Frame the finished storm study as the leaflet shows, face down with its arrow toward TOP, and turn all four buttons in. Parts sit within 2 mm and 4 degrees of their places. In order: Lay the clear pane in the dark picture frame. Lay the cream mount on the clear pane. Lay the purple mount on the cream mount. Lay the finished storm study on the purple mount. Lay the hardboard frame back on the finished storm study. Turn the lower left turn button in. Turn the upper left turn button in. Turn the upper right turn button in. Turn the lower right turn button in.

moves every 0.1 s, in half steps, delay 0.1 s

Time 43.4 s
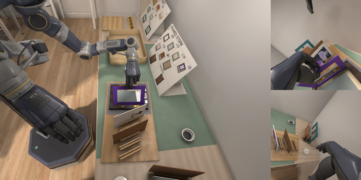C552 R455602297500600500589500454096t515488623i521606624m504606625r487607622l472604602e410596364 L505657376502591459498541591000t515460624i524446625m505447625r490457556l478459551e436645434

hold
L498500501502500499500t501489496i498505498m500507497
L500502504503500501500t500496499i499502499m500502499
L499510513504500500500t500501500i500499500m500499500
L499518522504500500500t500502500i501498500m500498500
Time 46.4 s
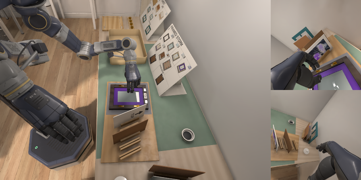C552 R455602297500600500589500454096t515488623i521606624m504606625r487607622l472604602e410596364 L505659373502598483478517596018t515469624i524436625m507437624r490460566l479461559e436646433

L500460406517474504500t500497500i500501500m500501500r500500499l501500500
L499464404517476504500t499502501i500500501m500499501r500500501l500500501
L501470403514480503500t500498500m500501500
L501478408512484501500t500502501m500500501e552460453
L499490428t500496499i500502499m500502499r500500499
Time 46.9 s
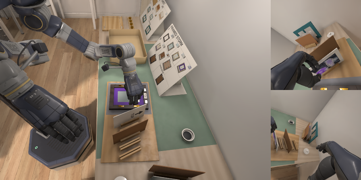C552 R455602297500600500589500454096t515488623i521606624m504606625r487607622l472604602e410596364 L507650347500600499458501591014t515467624i524437625m506438625r490460566l479461559e451638423

L497498453500496500500t500501501i500501500m500500501r500500501
L497500477r500500501
Lm500499501
Lt500501500
hold
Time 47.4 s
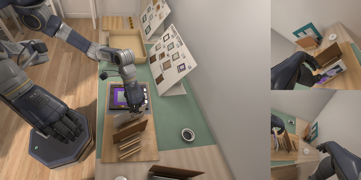C552 R455602297500600500589500454096t515488623i521606624m504606625r487607622l472604602e409596364 L507649339500600500455500589015t515468625i524438625m506438626r490460567l478461560e456634417

L497500499
L497508499
L497516499
L498522501
L498524501
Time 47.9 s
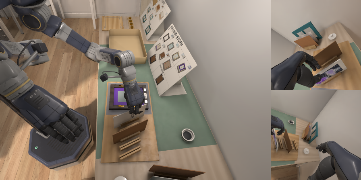C552 R455602297500600500589500454096t515488623i521606624m504606625r487607622l472604602e409596364 L507652339500600500455500589015t515468624i524438625m506438626r490460567l478461560e455635417

L496524500
L496518500
L497508499
L497502499
hold
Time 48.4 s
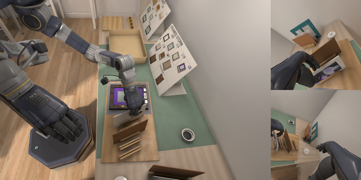C552 R455602297500600500589500454096t515488623i521606624m504606625r487607622l472604602e409596364 L507657339500600500455500589015t515468624i524438625m506438626r490460567l478461560e452637417

hold
Lt500496500i500504500m500505500
Lt500495500i500505500
Lt500495500i500505500m500506500
Lt500495500i500505500m500506500
Lt500495500i500505500m500506500
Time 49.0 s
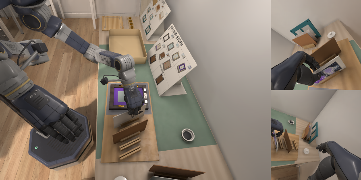C552 R455602297500600500589500454096t515488623i521606624m504606625r487607622l472604602e409596364 L507657339500600500455500589005t515463624i524444626m506444626r490460567l478461560e452637417

Lt500495500i500506500m500505500
Lt500497499i500502499m500502499r500500499
Lt501490496i499504498m499505497r500500498l500500498
Lt502484493i498507496m499507495r500500497l501500497
Lt502482492i498506496m499508495r500500497
